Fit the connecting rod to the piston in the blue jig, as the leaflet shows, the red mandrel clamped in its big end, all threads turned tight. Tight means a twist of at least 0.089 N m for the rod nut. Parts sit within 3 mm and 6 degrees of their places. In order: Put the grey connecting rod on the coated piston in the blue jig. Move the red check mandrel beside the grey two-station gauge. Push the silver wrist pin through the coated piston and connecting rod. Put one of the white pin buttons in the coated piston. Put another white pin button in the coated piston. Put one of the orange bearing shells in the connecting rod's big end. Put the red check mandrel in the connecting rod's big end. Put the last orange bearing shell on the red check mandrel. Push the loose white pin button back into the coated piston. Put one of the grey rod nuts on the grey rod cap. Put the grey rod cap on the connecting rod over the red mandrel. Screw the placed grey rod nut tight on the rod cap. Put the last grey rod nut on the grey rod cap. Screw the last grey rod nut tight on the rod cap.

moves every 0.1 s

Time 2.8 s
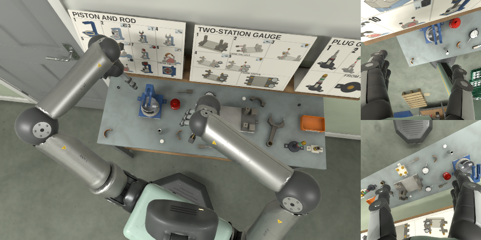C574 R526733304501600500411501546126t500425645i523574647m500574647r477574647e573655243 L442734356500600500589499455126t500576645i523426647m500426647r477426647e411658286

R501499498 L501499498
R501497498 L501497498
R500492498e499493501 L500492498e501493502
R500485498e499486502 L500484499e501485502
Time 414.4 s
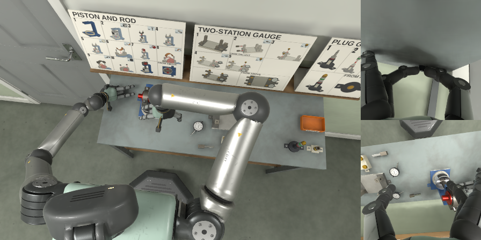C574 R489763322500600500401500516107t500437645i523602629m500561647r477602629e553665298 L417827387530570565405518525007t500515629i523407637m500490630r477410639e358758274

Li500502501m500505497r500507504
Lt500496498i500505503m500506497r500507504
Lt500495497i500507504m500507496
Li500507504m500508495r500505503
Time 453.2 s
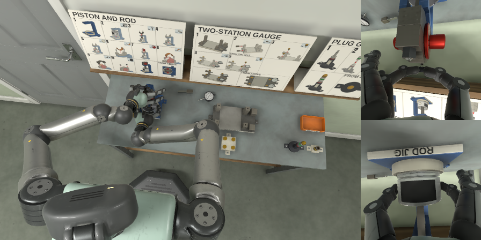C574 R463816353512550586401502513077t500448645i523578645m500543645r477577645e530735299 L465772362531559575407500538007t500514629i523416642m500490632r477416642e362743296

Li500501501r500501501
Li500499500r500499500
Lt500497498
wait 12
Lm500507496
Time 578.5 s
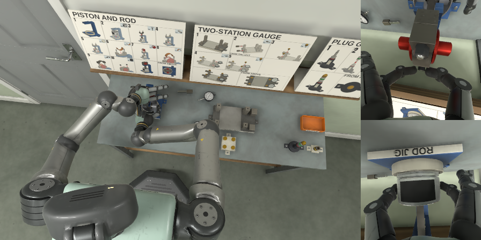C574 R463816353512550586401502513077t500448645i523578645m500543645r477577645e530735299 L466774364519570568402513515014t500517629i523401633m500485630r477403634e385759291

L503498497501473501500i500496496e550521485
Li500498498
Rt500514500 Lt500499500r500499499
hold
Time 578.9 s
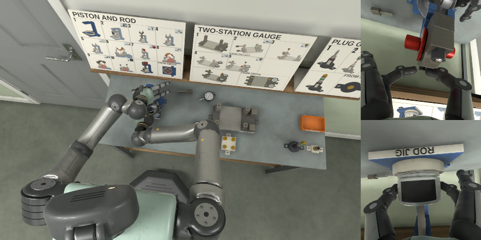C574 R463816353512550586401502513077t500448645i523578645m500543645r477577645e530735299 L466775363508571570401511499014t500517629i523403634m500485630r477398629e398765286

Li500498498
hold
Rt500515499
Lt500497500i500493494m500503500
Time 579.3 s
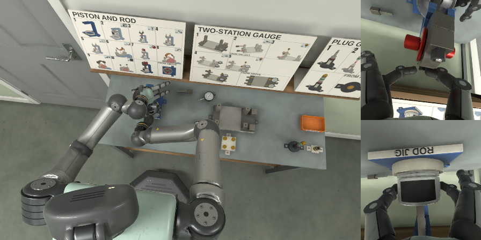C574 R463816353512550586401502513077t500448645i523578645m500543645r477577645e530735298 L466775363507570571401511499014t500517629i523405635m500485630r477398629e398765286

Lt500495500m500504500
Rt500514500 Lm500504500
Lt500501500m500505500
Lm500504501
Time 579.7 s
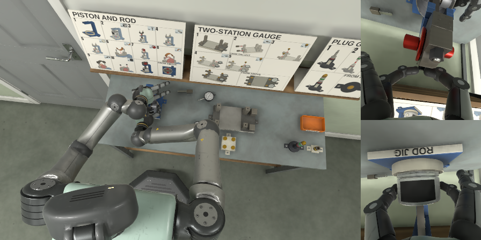C574 R463816353512550586401502513077t500448645i523578645m500543645r477577645e530735299 L466775363507570571401511499008t500515629i523400631m500489630r477398629e398765286

Rt500515500 Lt500500499m500501500
Rt500515499 L501499499t500496498i500500499m500503498r500502502
Lt500495498i500502501r500504503
Lt500494498i500503502m500503498r500505504
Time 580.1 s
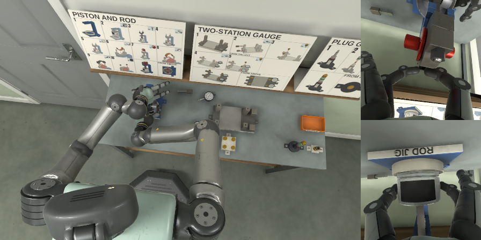C574 R463816353512550586401502513077t500448645i523578645m500543645r477577645e530735299 L466775363507571571401511499008t500515629i523403634m500490630r477400632e398765286

Rt500514500 Li500501501m500505497r500505504
Li500501500m500506497r500506505
Lt500494497i500501500m500507496r500506505
Rt500515499 L501499499500506500500i500502501m500508496r500507505
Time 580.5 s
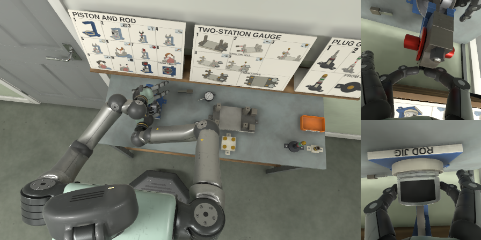C574 R463816353512550586401502513077t500448645i523578645m500543645r477577645e530735299 L466775363507571571401511499007t500515629i523406636m500490630r477405636e398765286

L500499500500520500500t500493497i500507504m500509495r500504503e464490509
L499500500500531500500
Rt500514500 L497500500500535499500t500492496i500507504r500504502e438470515
L498500500499535499500i500507504m500510494r500502502
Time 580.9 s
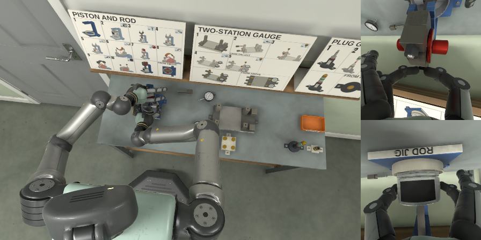C574 R463816353512550586401502513077t500448645i523578645m500543645r477577645e530735299 L466774363538570560410512543007t500514629i523413640m500489630r477411640e378758291

L499500501500535500500
L500500501500535500500t500493496i500506503r500504502
Rt500515499 L500500501500536500500i500506503r500504502
L500500501500529500500
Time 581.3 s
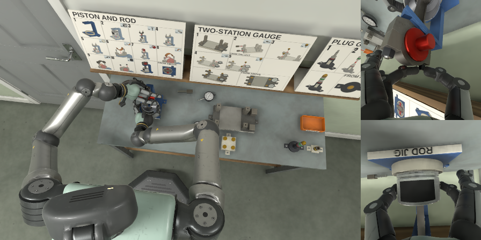C574 R463816353512550586401502513077t500448645i523578645m500543645r477577645e530735299 L465774363562570534443511581007t500514629i523420644m500489630r477415642e368750294

L501500500500515500500r500504502
Rt500514500
Rm500479497
Lr500503501
hold
Rt500515499 Lt500496498m500506497r500501500
Lt500499500m500501500r500498499
Lt500501500m500499500
Rt500514500
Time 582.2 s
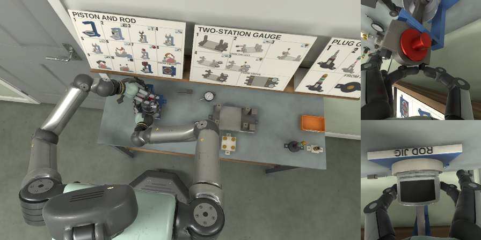C574 R463816353512550586401502513077t500448645i523578645m500543645r477577645e530735299 L465774363565570529449511585008t500514629i523422645m500489630r477419643e368748296

Lt500502500m500498500r500499500
Lt500502500
Lt500503500m500497500
Lt500503500
Rt500515499 Lt500501500i500498499r500499499
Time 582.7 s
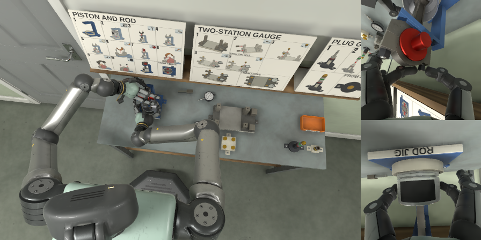C574 R463816353512550586401502513077t500448645i523578645m500543645r477577645e530735299 L466775363565570529449511585014t500518629i523422645m500486630r477418643e368748296

Li500488493r500490494
L501499498500492500500t500499500i500483491r500487492
Rt500514500 L502499498500473500500i500484490r500487491
L503500496500459500500i500487490r500489491
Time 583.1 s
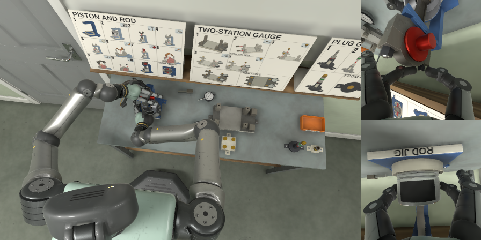C574 R463816353512550586401502513077t500448645i523578645m500543645r477577645e530735299 L466775364555571545429512569014t500517629i523405636m500485630r477406636e368750293

L504499495500454500500i500495495r500491493e528521493
Rt500515500 L503498497500454500500i500491492e547523498
Rt500515499 L504497498501456500500e568529493
L504497499502462501500i500492493e567528486
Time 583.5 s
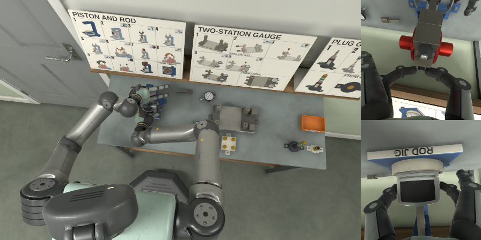C574 R463816353512550586401502513077t500448645i523578645m500543645r477577645e530735299 L466774364518570569402513512014t500517629i523401632m500485630r477398629e387761290

L503498497501478501500i500496496e538515489
Li500496496
Rt500514500 Li500497497
hold
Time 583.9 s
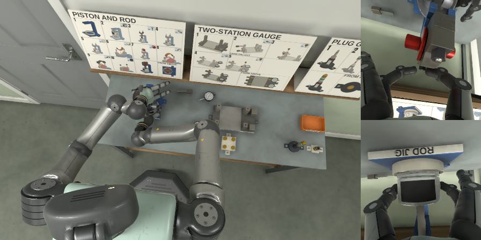C574 R463816353512550586401502513077t500448645i523578645m500543645r477577645e530735299 L466774363508570571401513499014t500517629i523400632m500485630r477398630e397765286

hold
hold
Li500496496
hold
Rt500515499
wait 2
Rt500514500
hold
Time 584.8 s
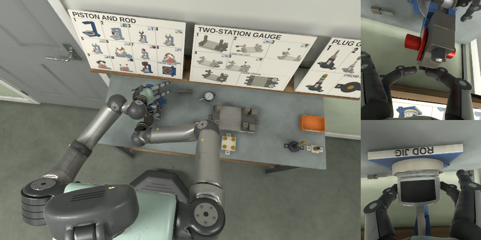C574 R463816353512550586401502513077t500448645i523578645m500543645r477577645e530735299 L466774363508570571401512499014t500517629i523400631m500485630r477398630e397765287

hold
Rt500515499
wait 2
Rt500514500 Lt500499500i500498498
Lt500495500m500504501
hold
Rt500515499 Lt500500499i500497497m500505500
Lt500501499m500506499
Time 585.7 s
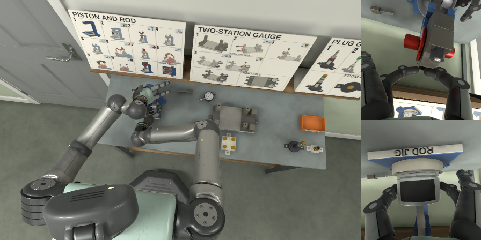C574 R463816353512550586401502513077t500448645i523578645m500543645r477577645e530735299 L466774363508570571401512499009t500515629i523401632m500489631r477398630e397765286

L501499499500502500500m500506499
Rt500514500 L500499500500514500500t500499499m500501499
L498500500500528500500t500496498i500498498m500503497r500501501e452482512
L496500500499534500500t500495498i500500499r500503503
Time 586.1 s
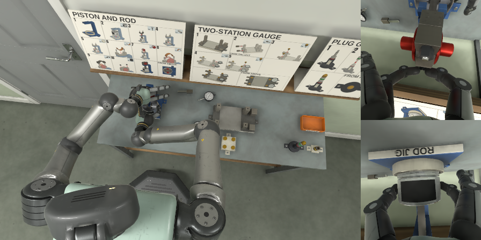C574 R463816353512550586401502512077t500448645i523578645m500543645r477577645e530735299 L466775363522570568403512519008t500517629i523401633m500491630r477398630e387762289

L497500500499535500500t500495498i500501501m500504498r500504504
Rt500515499 L498499500500536500500i500501501m500506498r500505504
L499499501500536500500t500495498i500501501r500505504
L499500502500535499500i500502502m500508497r500504503
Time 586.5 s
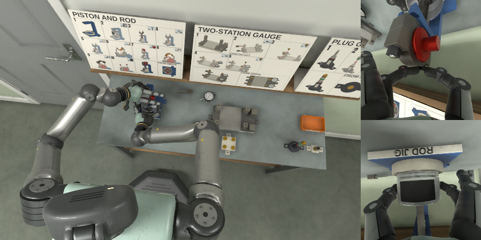C574 R463816353512550586401502513077t500448645i523578645m500543645r477577645e530735299 L466775363556571544430512570008t500515629i523404635m500490630r477406636e371753292

L499500502500532499500t500494497i500503502m500508496r500502502
Rt500514500 L500500501500520500500i500504503m500509495r500502501
L501500500500508500500t500494497i500504503m500510495r500501501
Lt500494497i500505504r500502501
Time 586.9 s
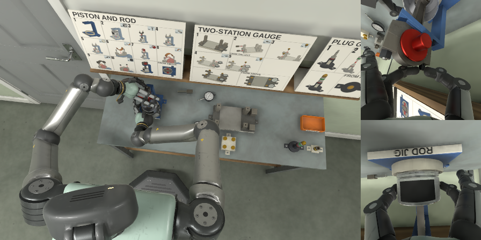C574 R463816353512550586401502512077t500448645i523578645m500543645r477577645e530735299 L465775363565570529450512586008t500515629i523408638m500490630r477409638e369749295

Rt500515500 Li500503502r500505503
hold
Lt500496498m500508497r500502501
Lt500499499m500502499r500498499
Lt500501500m500499500r500496498
hold
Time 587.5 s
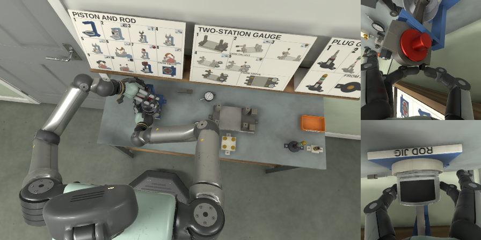C574 R463816353512550586401502513077t500448645i523578645m500543645r477577645e530735299 L465775363565570529450512586008t500515629i523411640m500489630r477410640e368749295

Lt500502500m500499500
Lt500502500m500498500
L501499499t500503500m500498500
Lt500501500m500498500
hold
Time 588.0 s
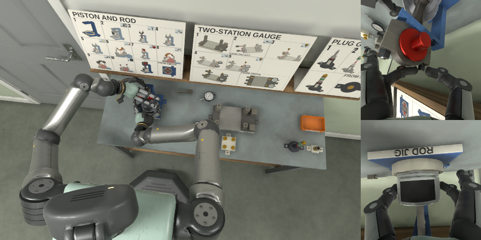C574 R463816353512550586401502513077t500448645i523578645m500543645r477577645e530735299 L466775363565570529450512586013t500517629i523411640m500487630r477409639e369749295

hold
L501499498500495500500t500499500i500494496m500499500r500496497
L502499498500479501500i500491493
L503499497500462501500r500496497
